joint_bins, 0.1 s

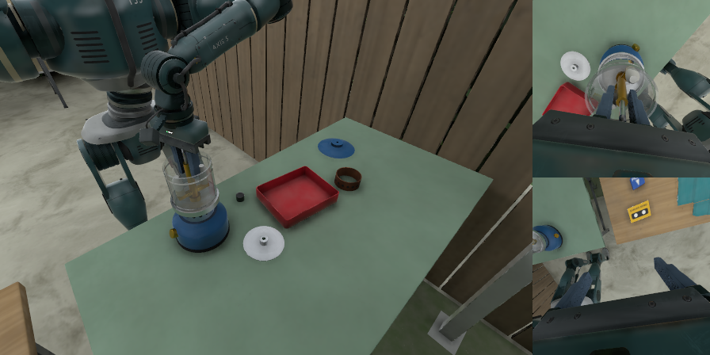R joints 154 -12 119 104 30 75 114, 322 -446 453, 0 0 -100, 0 -100 0, 110. L joints 102 11 -108 97 100 -73 14, 407 -14 213, 0 0 -100, -93 -36 0, 25. Torso joints 435. Base. Camera 857 -179 570, -58 50 -65, 65 76 0

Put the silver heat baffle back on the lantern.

128 128 128 128 128 128 128 255 131 129 131 128 131 125 128 76 128 128 128 128
